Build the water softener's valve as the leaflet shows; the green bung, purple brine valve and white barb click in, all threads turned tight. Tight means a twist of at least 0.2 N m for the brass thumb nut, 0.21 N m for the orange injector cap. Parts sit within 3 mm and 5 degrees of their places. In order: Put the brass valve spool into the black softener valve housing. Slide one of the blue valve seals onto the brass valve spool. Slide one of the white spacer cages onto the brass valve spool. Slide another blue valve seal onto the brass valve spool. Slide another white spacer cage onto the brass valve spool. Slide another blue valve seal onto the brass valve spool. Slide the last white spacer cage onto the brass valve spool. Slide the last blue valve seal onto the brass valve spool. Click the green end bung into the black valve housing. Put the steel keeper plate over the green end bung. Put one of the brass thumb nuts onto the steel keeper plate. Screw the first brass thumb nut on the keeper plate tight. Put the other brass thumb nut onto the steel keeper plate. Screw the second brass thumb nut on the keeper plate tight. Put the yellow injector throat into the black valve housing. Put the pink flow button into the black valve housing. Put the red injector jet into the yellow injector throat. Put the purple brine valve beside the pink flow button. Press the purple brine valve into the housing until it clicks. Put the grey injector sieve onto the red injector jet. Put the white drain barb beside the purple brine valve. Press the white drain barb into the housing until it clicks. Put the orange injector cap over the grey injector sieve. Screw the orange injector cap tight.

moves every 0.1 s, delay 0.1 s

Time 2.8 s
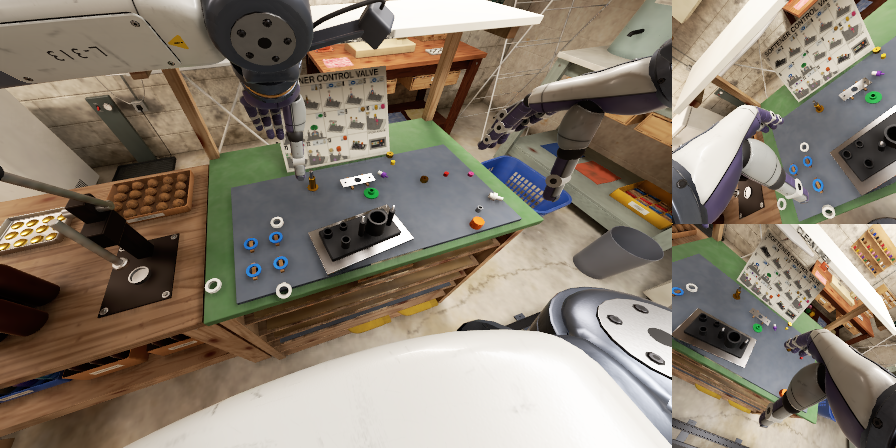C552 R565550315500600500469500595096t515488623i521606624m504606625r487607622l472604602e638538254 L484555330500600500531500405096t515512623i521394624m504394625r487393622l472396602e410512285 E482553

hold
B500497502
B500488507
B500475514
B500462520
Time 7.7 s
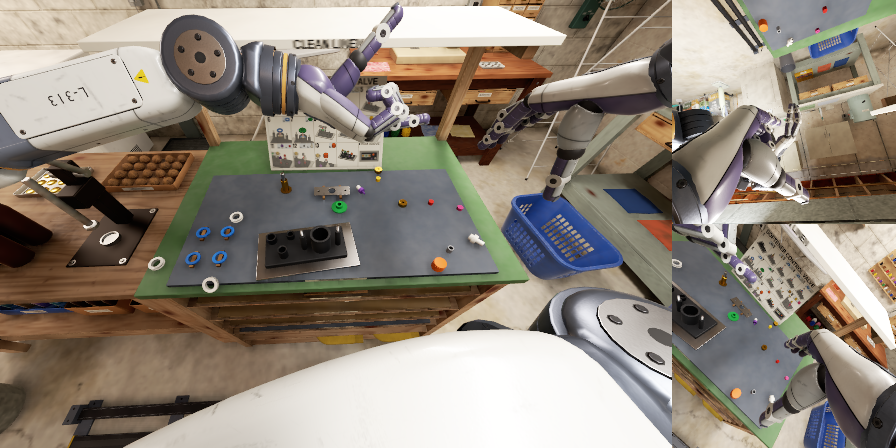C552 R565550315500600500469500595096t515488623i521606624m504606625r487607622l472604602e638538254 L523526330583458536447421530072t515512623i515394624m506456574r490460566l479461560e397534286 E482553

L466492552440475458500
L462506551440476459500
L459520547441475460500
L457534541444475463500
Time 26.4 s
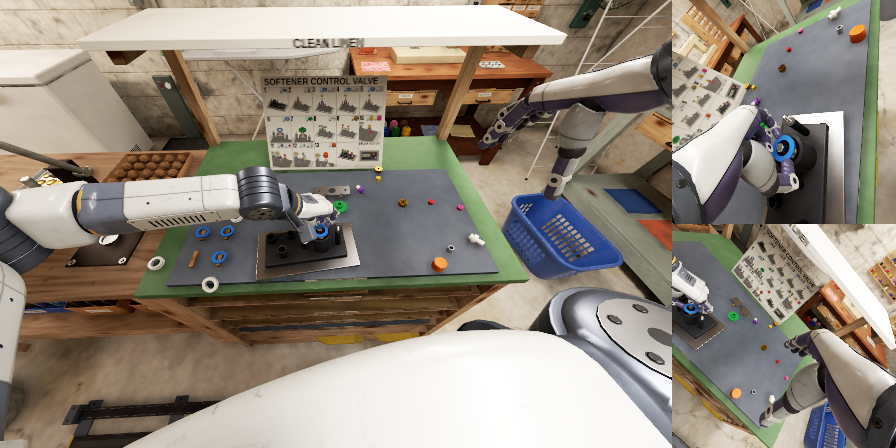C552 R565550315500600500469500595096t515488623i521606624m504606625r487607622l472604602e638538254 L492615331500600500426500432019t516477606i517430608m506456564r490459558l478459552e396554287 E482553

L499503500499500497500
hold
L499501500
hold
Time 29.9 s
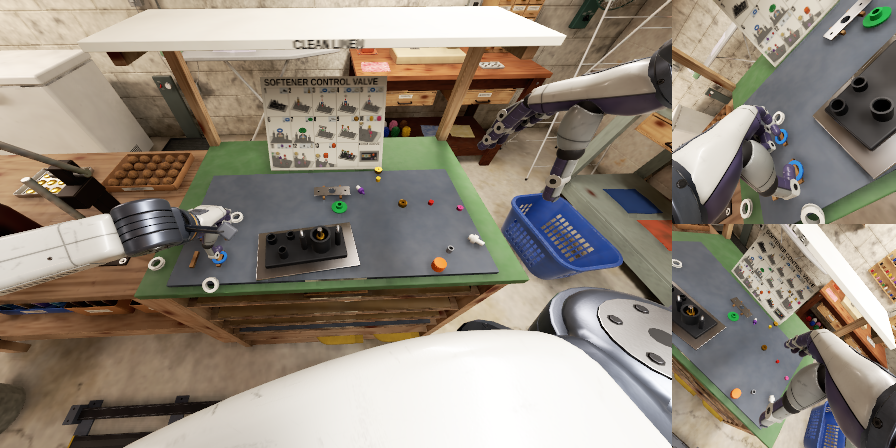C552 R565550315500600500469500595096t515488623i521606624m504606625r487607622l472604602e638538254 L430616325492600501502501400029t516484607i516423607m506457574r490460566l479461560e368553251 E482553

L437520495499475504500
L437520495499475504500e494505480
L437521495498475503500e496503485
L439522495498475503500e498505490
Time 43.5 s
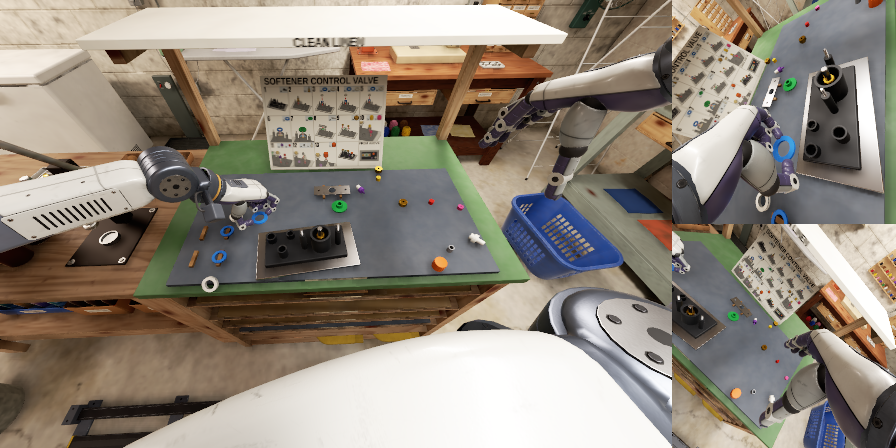C552 R566550315500600500469500595096t515488623i521606624m504606625r487607622l472604602e638538255 L458609337500600501427500432020t517477607i517430608m506455565r490457557l478459552e376548267 E482553

L568490489
L564500490
L552509492
L536515494
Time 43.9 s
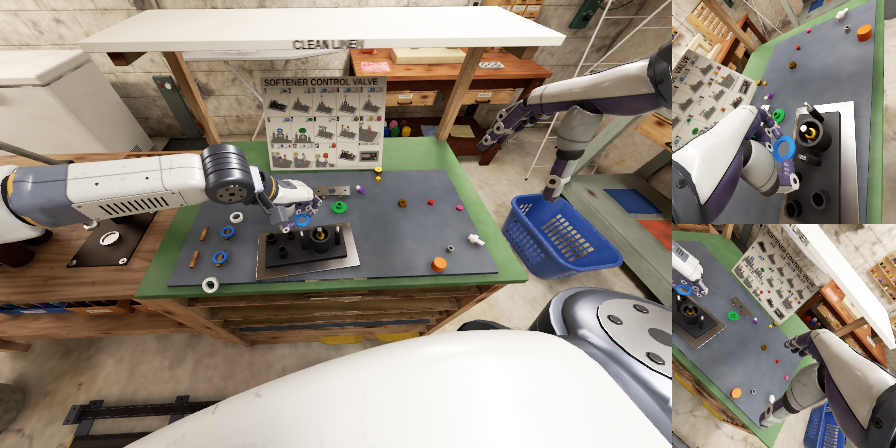C552 R565551315500600500469500595096t515488623i521606624m504606625r487607622l472604602e638538254 L484607333500600500427500432020t517477607i517430608m506455564r490457557l478459552e389545282 E482553

L519518497
L507520498
L501517499
L500510500
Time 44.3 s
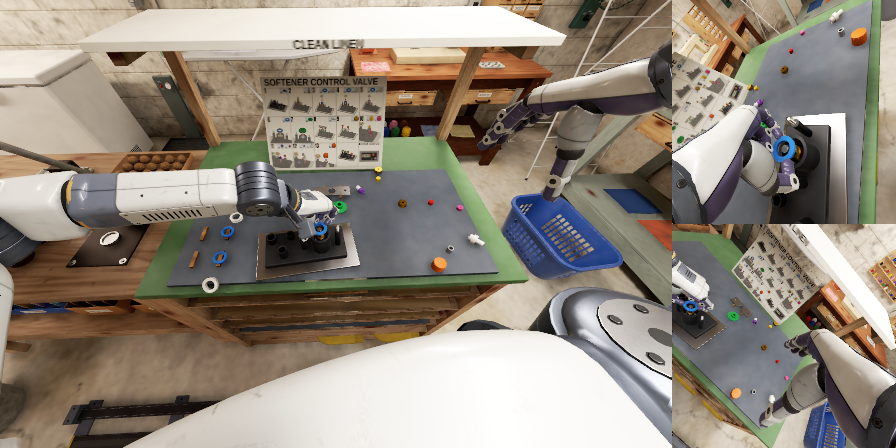C552 R565551315500600500469500595096t515488623i521606624m504606625r487607622l472604602e638538254 L491613331500600500427500432020t517477607i517430608m506455564r490457557l478459552e396550288 E482553

hold
hold
hold
L500501499500500499500
L501503499500500498500
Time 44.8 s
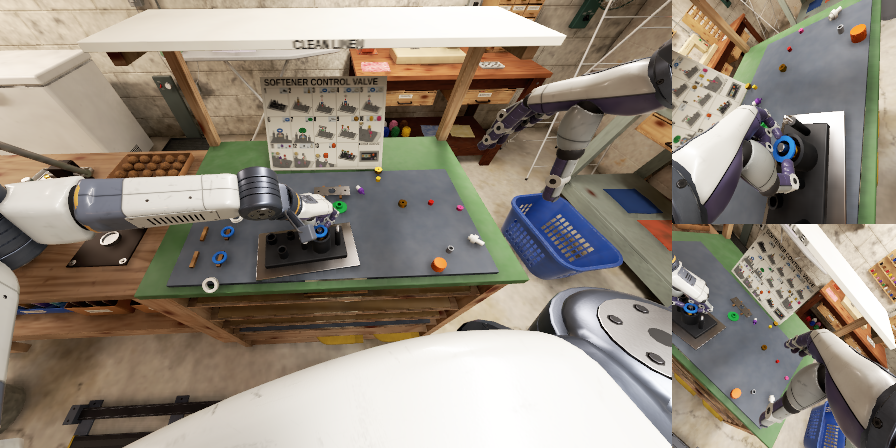C552 R565551315500600500469500595096t515488623i521606624m504606625r487607622l472604602e638538254 L491615331500600500427500432020t517477607i517430608m506455564r490457557l478459552e396552288 E482553

hold
hold
hold
Lt500498499i500504498
Lt500499500i500501500
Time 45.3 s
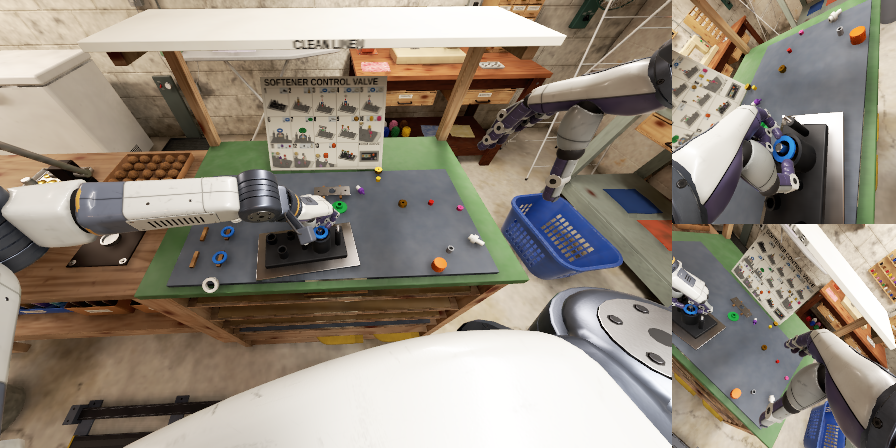C552 R565551315500600500469500595096t515488623i521606624m504606625r487607622l472604602e638538254 L492616331502600500427501432020t517477607i517430608m506455564r490457557l478459552e396553287 E482553

Lt500501500i500499500
Lt499504500i500497500
Lt498505500i500495499
Lt497507500i499492499m500501504r500500502l500502502
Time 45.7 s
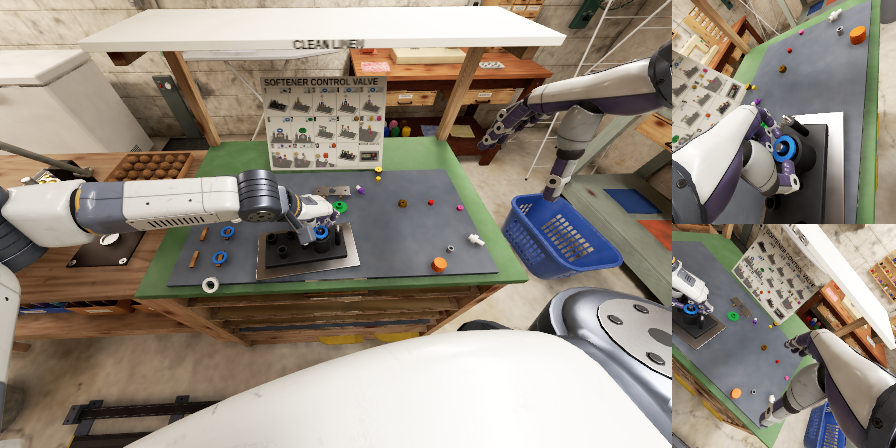C552 R565551315500600500469500595096t515488623i521606624m504606625r487607622l472604602e638538254 L492616331502600500427501432021t517478607i517429608m506455564r490457557l478459552e396553287 E482553

Lt500503500i499495500m500501507r500503504l500502503
Lm500501507r500503504l500501503
Lm500500505r500501503
Li500501500m500500503r500500502l501500502
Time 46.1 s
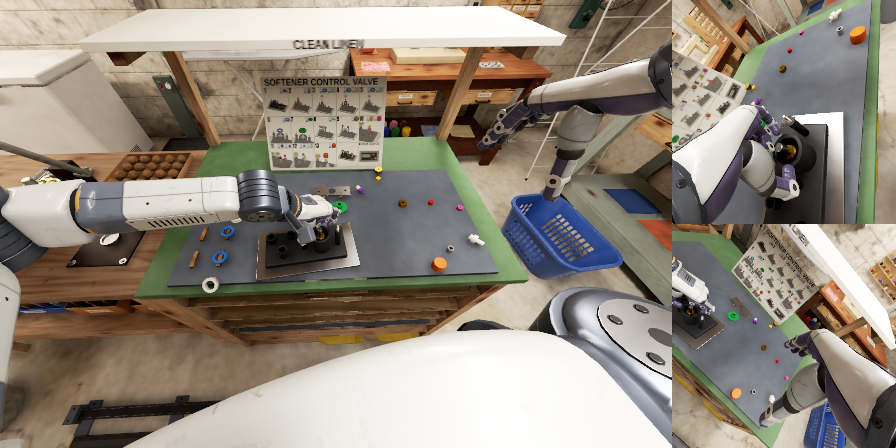C552 R565551315500600500469500595096t515488623i521606624m504606625r487607622l472604602e638538254 L492616331502600500427501432030t515484607i516422608m506457570r490459560l478461555e396553287 E482553

Lr500500502
Lm500500501r500500502l500500502
Lr500500502l500500502
Lr500500502
L500495500r500500502l500500502
L500486500
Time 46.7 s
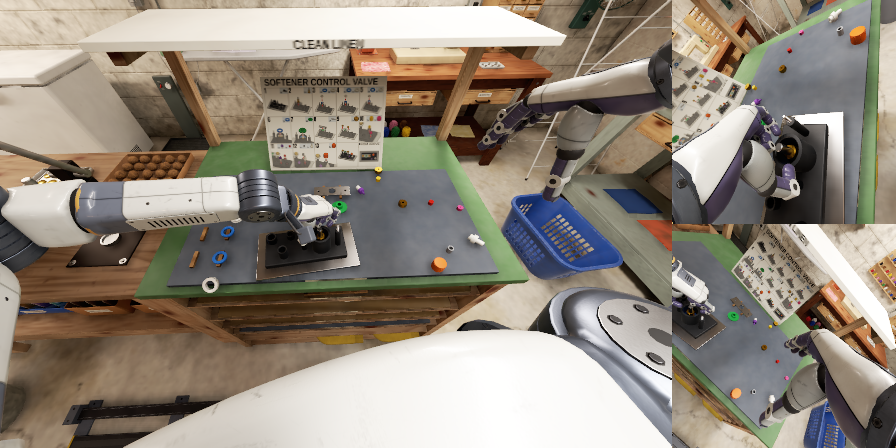C552 R565551315500600500469500595096t515488623i521606624m504606625r487607622l472604602e638538254 L492616331502600500427501432029t516484607i516423608m506457574r490460565l478461558e396553287 E482553

L497479501l501500501
L493478503500501500500
L482482508500502500500
L468490514500502500500e481490484
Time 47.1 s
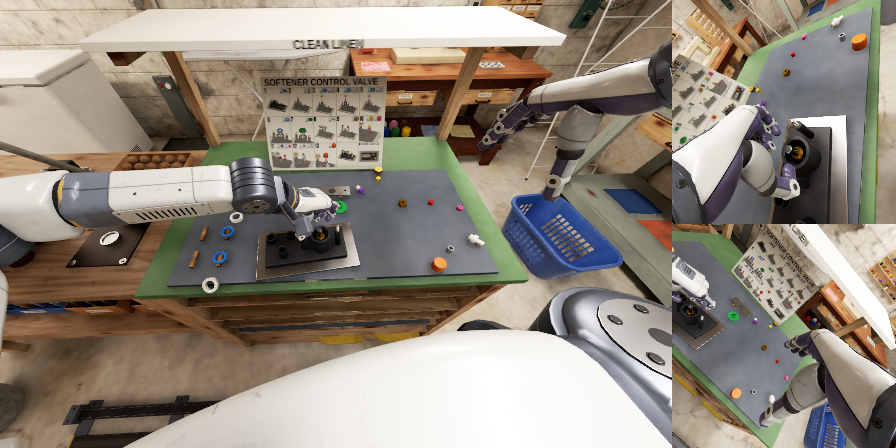C552 R565551315500600500469500595096t515488623i521606624m504606625r487607622l472604602e638538254 L491611331502600500427501432029t516484607i516423608m506457574r490460566l479461560e395549286 E482553

L455500519500503500500
L446509523499504500500
L442517525499505500500
L441522526500504501500
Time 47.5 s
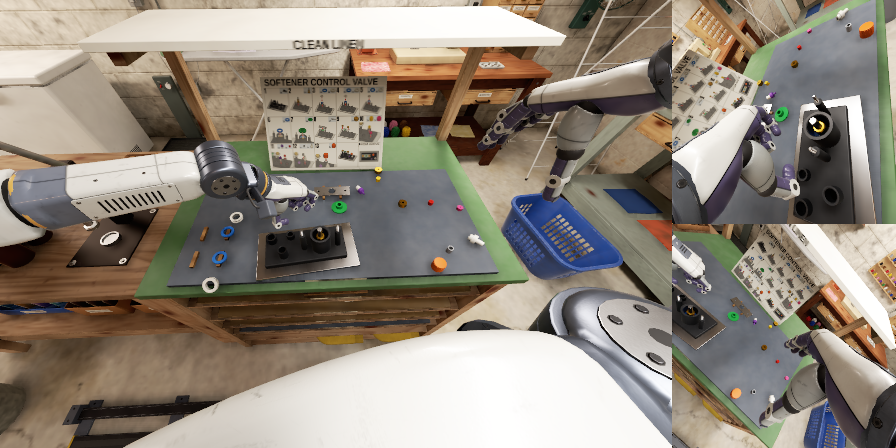C552 R565551315500600500469500595096t515488623i521606624m504606625r487607622l472604602e638538254 L475608338501600500424501435029t516484607i516423608m506457574r490460566l479461560e386548279 E482553

L442525525500504501500
L442526525500504501500
L444527524500505500500
L444528525501505501500
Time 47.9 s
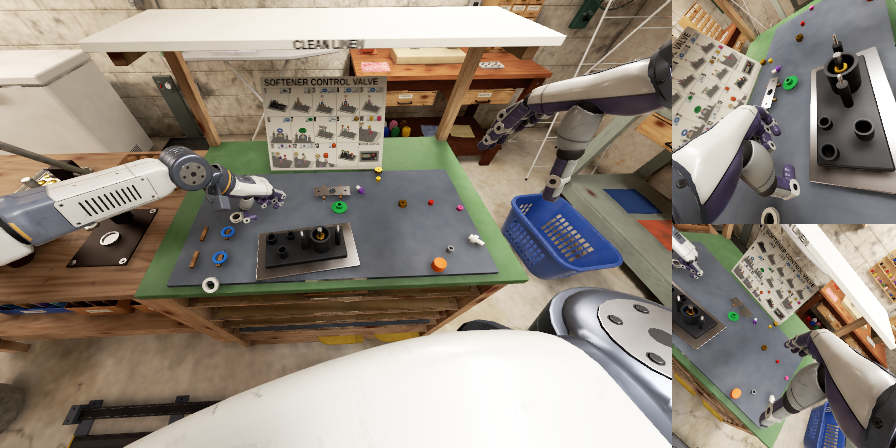C552 R565551315500600500469500595096t515488623i521606624m504606625r487607622l472604602e638538254 L452618348501600499420500440029t516484607i516423608m506457574r490460566l479461560e381556273 E482553

L448528522501504501500e502519500
L454524519501503501500e504515503
L464520515500503501500e506514504
L476514511e506510504
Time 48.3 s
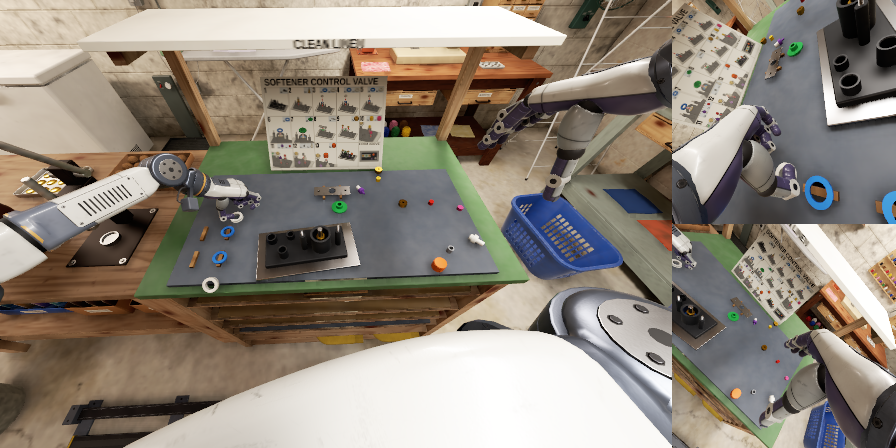C552 R565550315500600500469500595096t515488623i521606624m504606625r487607622l472604602e638538254 L434627356501600500417500444029t516484607i516423608m506457574r490460566l479461560e381564271 E482553

L487509506e504505503
L494504503
hold
hold
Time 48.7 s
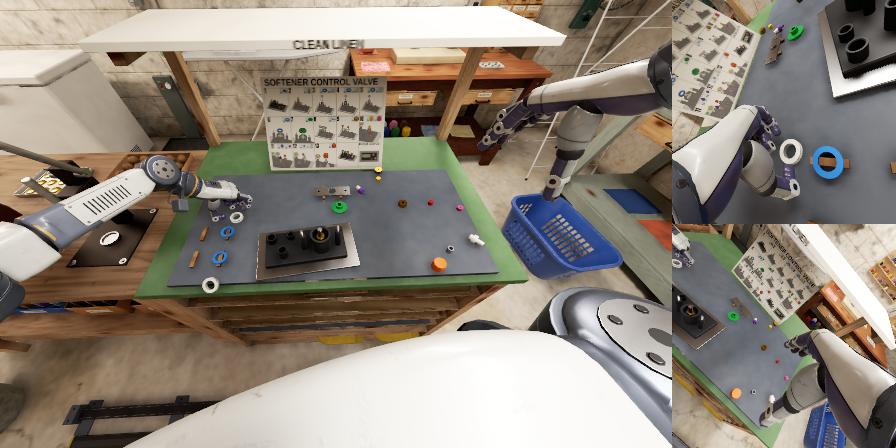C552 R565551315500600500469500595096t515488623i521606624m504606625r487607622l472604602e638538254 L424632360500600500416500446029t516484607i516423608m506457574r490460566l479461560e382567273 E482553

hold
L500505500
L500510500
L501513500
L501511500
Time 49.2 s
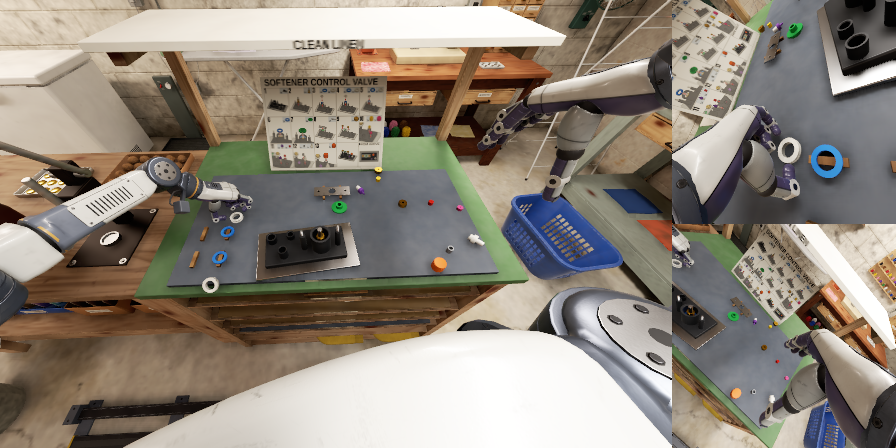C552 R565551315500600500469500595096t515488623i521606624m504606625r487607622l472604602e638538254 L424634360500600500416500446029t516484607i516423608m506457574r490460566l479461560e383568273 E482553

L500507500
L500503500
hold
hold
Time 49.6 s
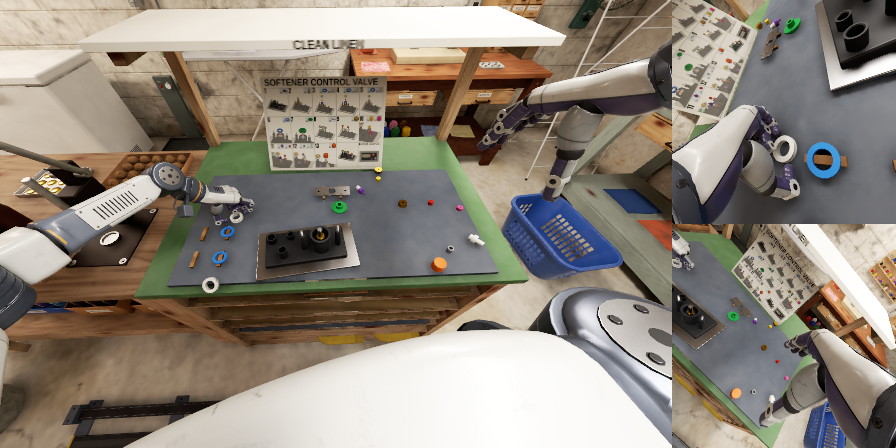C552 R565551315500600500469500595096t515488623i521606624m504606625r487607622l472604602e638538254 L424637360500600500416500446029t516484607i516423608m506457574r490460566l479461560e383570273 E482553

Lt501495500i501505500
hold
Li501505500
Lt500497500i500505500
Li500505500
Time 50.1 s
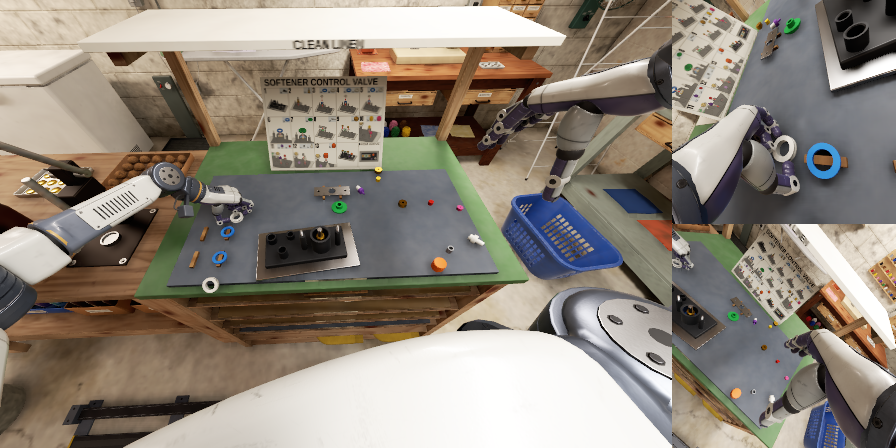C552 R565551315500600500469500595096t515488623i521606624m504606625r487607622l472604602e638538254 L424637360500600500416500446023t517479607i517427608m506457574r490460566l479461560e383570273 E482553

Lt500501500i500501500
Lt500500499i500502499r500500499l500500499
Lt500498499i500503499m500500497r500500497l500500497
L500497500
L500491500t501496499i501504499m500500497r500500497
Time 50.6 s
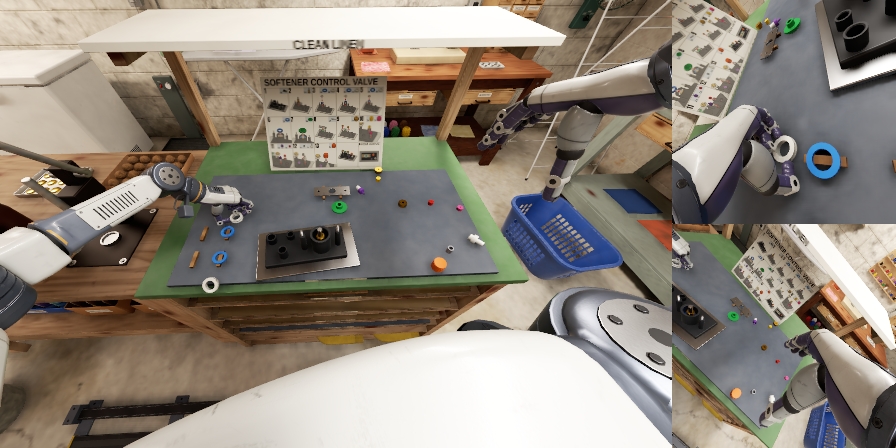C552 R565551315500600500469500595096t515488623i521606624m504606625r487607622l472604602e638538254 L424637360500600500416500446021t516479606i517430607m506457573r490460565l479461559e384570273 E482553

L503484499i501504499m500500497r500500497l501500498
L508480496t500498499m500500497l500500498
L520477492500499500500i500503500m500500497r500499498l500499498e494484498
L532474486500498500500e493480497
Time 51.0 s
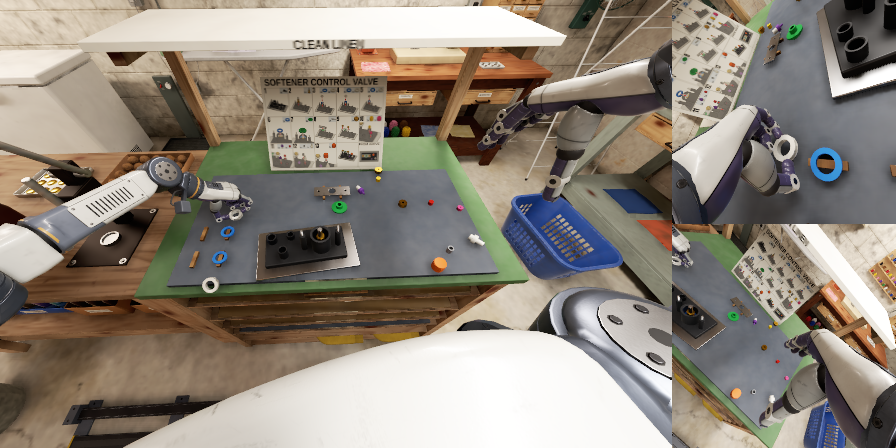C552 R565551315500600500469500595096t515488623i521606624m504606625r487607622l472604602e638538254 L426632360500600500416500446019t517478606i517430607m506457569r490460561l479460556e382568272 E482553

L544472481500497500500i500503499e494479497
L551471478500496499500t500499500e496477499
L554471477500496499500
L555471476500496500500
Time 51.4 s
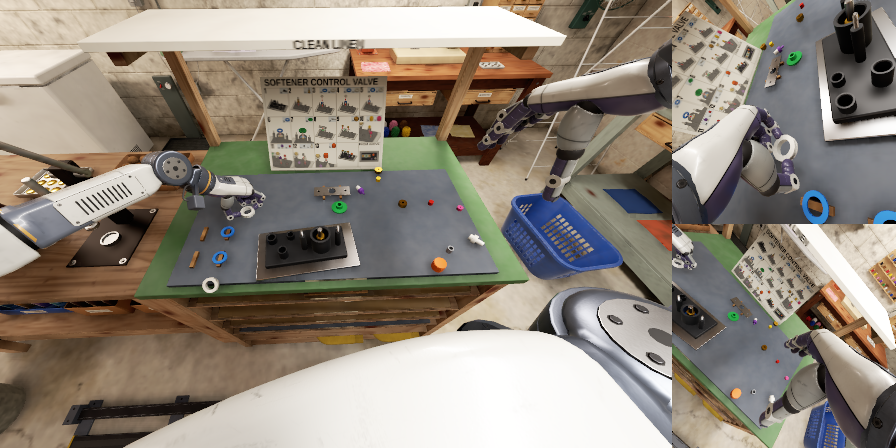C552 R565551315500600500469500595096t515488623i521606624m504606625r487607622l472604602e638538254 L441621353500600500418500442019t517478606i517430608m506457567r490459560l479460555e380559272 E482553

L555472476499496500500t500498499i501504499m500499500
L556474476499496500500m500499499r499499499l500500499
L557478475499496499500t500497499i501505499r499499498e516477517
L558482475500495499500m500500498l500500498
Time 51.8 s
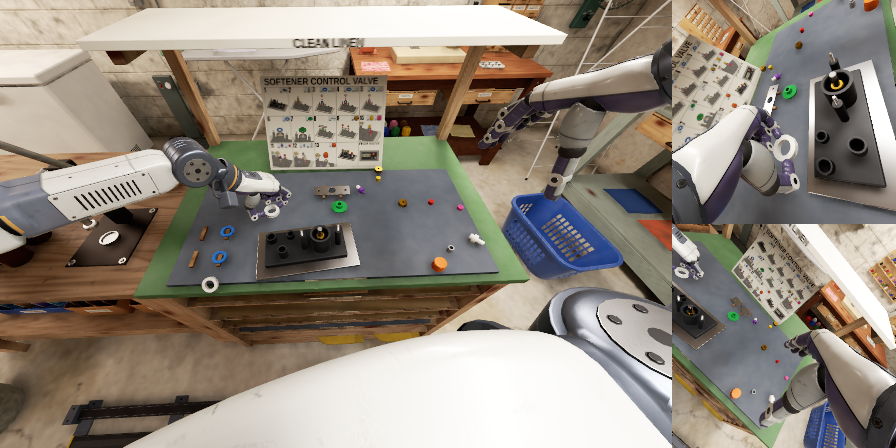C552 R565550315500600500469500595096t515488623i521606624m504606625r487607622l472604602e638538255 L463610344500600500421500438020t517478607i517430608m506456567r490459560l479459554e383549275 E482553

L555491477500495500500i500505498
L550502478500496500500r500499499
L539510483
L525516489500498499500t499498499i500504499
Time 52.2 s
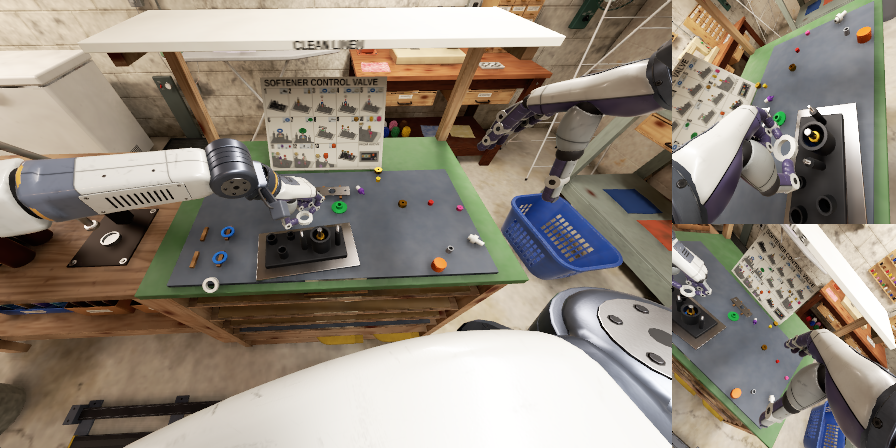C552 R565551315500600500469500595096t515488623i521606624m504606625r487607622l472604602e638538254 L485607334500600500425500434019t517478607i517431608m506456565r490458558l478459553e392544284 E482553

L513519495t499499499i500503499m500500501r500500501l501500501
L505519498m500500502r500501501
L501515499500500500500r500501502l501500502
Lm500500502
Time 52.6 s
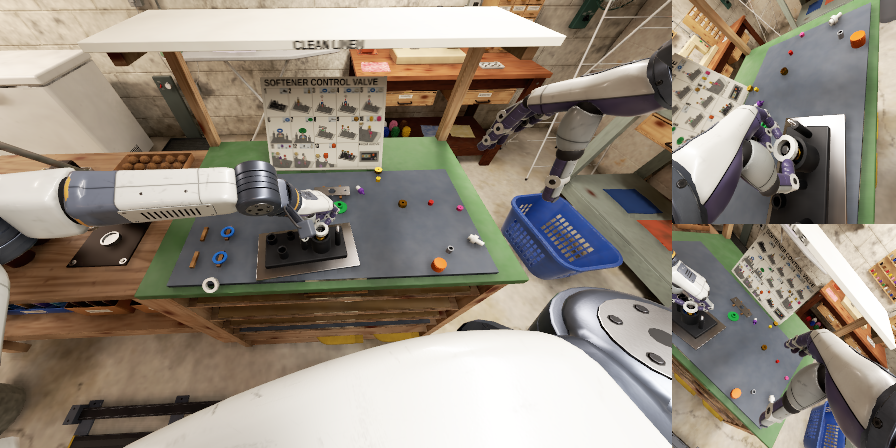C552 R565551315500600500469500595096t515488623i521606624m504606625r487607622l472604602e638538254 L492613331500600500426500432020t517478607i517430608m506456566r490458559l479460553e397549288 E482553

hold
L500500500
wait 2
L499502501499500499500
L498504501499500497500
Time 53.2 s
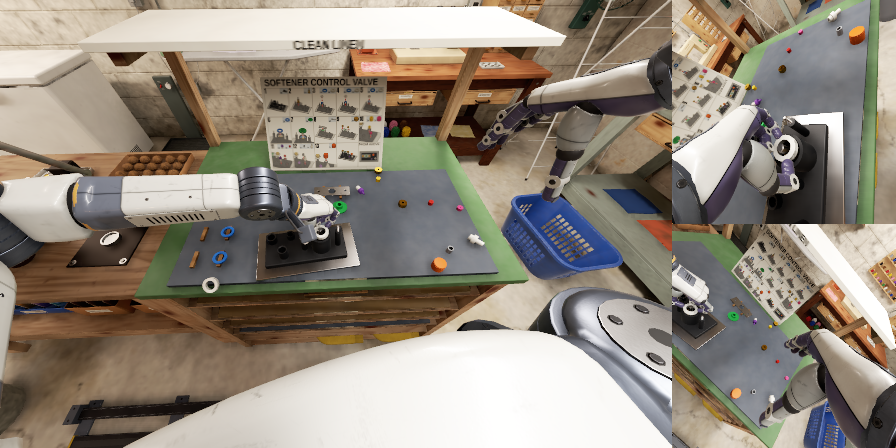C552 R565551315500600500469500595096t515488623i521606624m504606625r487607622l472604602e638538254 L492615331500600500426500432020t517478606i517430608m506456568r490458560l479460554e397550288 E482553

L497504501
hold
hold
hold
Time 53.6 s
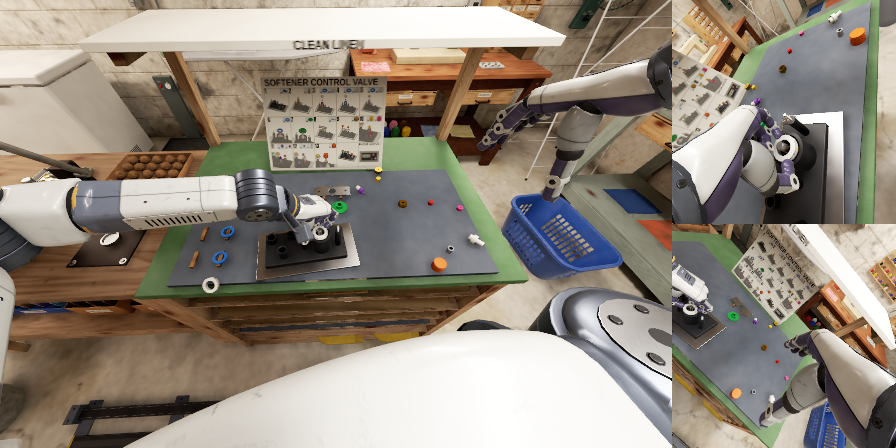C552 R565551315500600500469500595096t515488623i521606624m504606625r487607622l472604602e638538254 L491617331503600499426502432020t517478606i517430608m506456568r490458560l479460554e395552287 E482553

Lt500499500i500502499
Lt500499500i500501500
Lt500501500i500499500
Lt500504500i500497500
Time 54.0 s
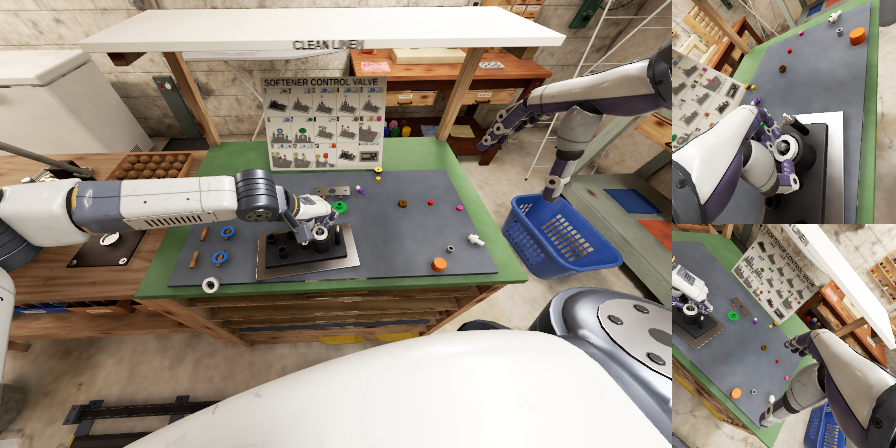C552 R565551315500600500469500595096t515488623i521606624m504606625r487607622l472604602e638538254 L491617331503600499426502432020t517478607i517430608m506456568r490458560l479460554e395552287 E482553

Lt499506500i500495499
Lt498506500i499493499m500500503r500500502l500500502
Lt499503500i499495500m500500505r500502503
Li499498500r500502503l500500503
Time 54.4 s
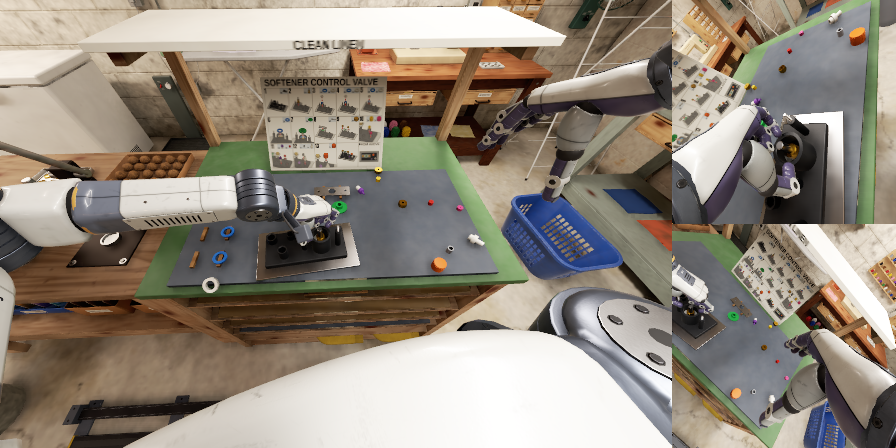C552 R565551315500600500469500595096t515488623i521606624m504606625r487607622l472604602e638538254 L491617331503600499426502432026t516482607i517426607m506456568r490458560l479460554e395552287 E482553

Lm500500503r500501503
Lm500500502l500500502
Lr500500502
Lr500500502l500501501
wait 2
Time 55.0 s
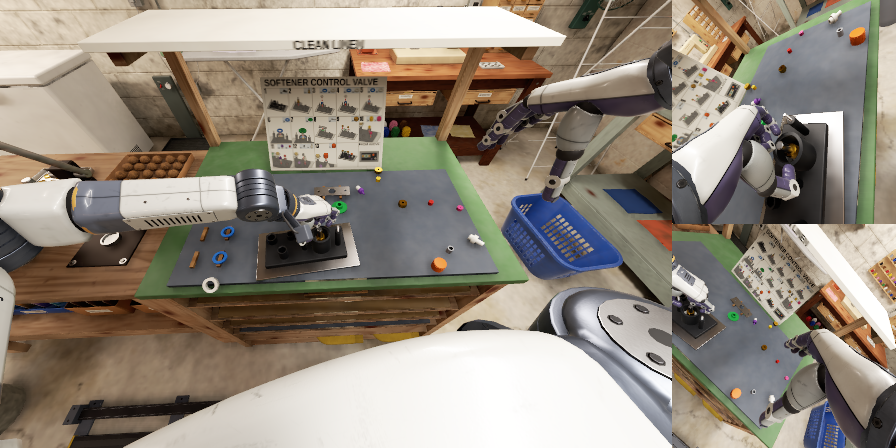C552 R565551315500600500469500595096t515488623i521606624m504606625r487607622l472604602e638538254 L491617331503600499426502432030t515484607i516422607m506456574r490460565l478460558e395552287 E482553

L500490500l501501501e501491500
L499480500e500484499
L492476499
L482480498
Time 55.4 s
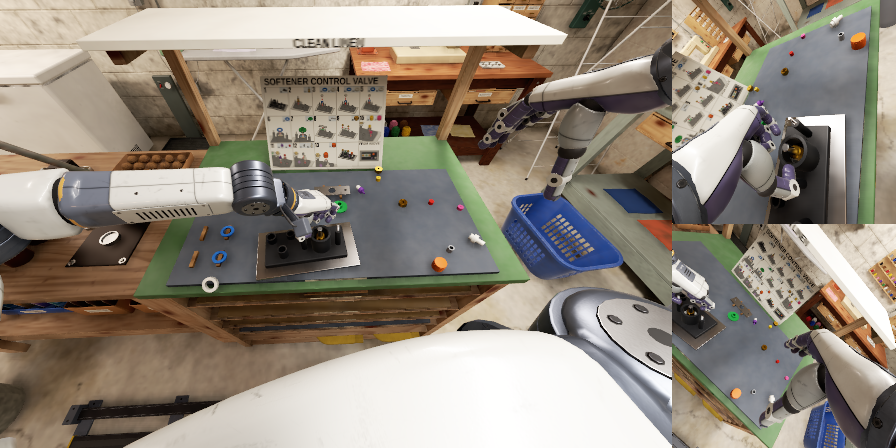C552 R566550315500600500469500595096t515488623i521606624m504606625r487607622l472604602e638538254 L491611331503600499426502432030t515484607i516422607m506456574r490460566l479461560e395548287 E482553

L463486496
L447493495500500501500
L436505493e461500458
L432515493e460505452
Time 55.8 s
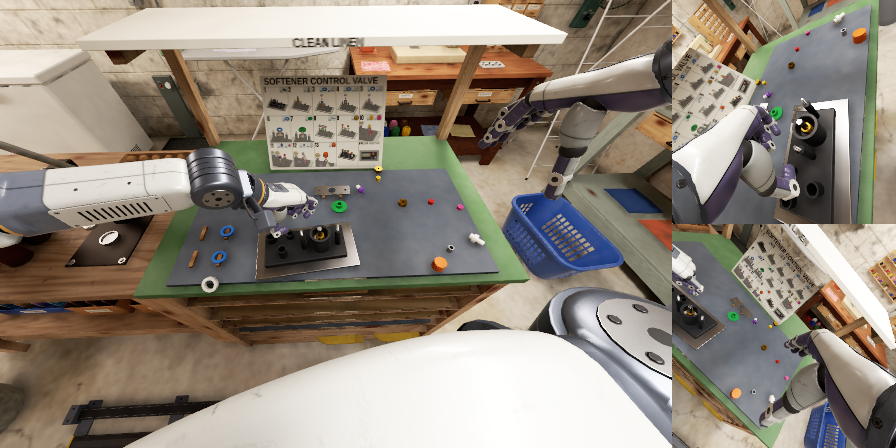C552 R565550315500600500469500595096t515488623i521606624m504606625r487607622l472604602e638538255 L475606330502600500426501432030t515484607i516422607m506456574r490460566l479461560e385545278 E482553

L432523493500500501500e466511453
L433529493e471515454
L435532494e476516457
L437535493500500501500e481514460
